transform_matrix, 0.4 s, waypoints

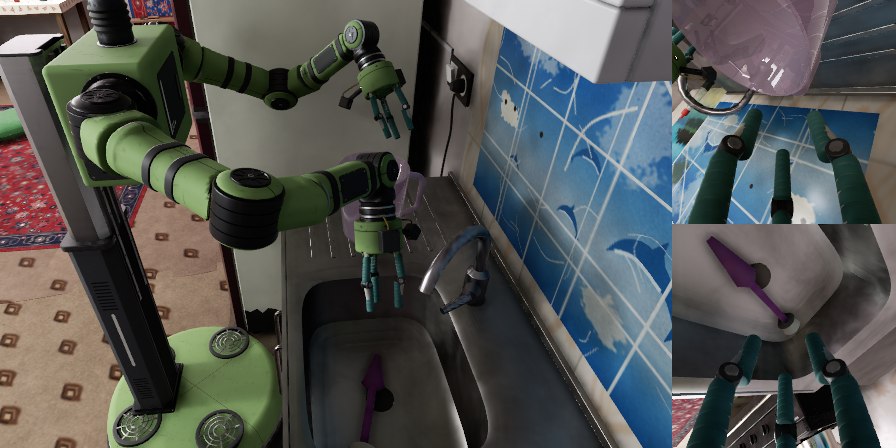R 496 -341 225, 1 -48 -88, 94 -30 17, 46. L 588 17 382, 28 -63 -73, 9 77 -63, 46. Camera 360 -917 826, 8 80 -59, 99 -10 -1
right matrix: 0.350 0.937 0.007 0.496 0.823 -0.304 -0.481 -0.341 -0.448 0.174 -0.877 0.225; gripper: 0.046
left matrix: -0.955 0.090 0.282 0.588 -0.113 0.771 -0.627 0.017 -0.274 -0.631 -0.726 0.382; gripper: 0.046

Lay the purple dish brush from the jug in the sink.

done
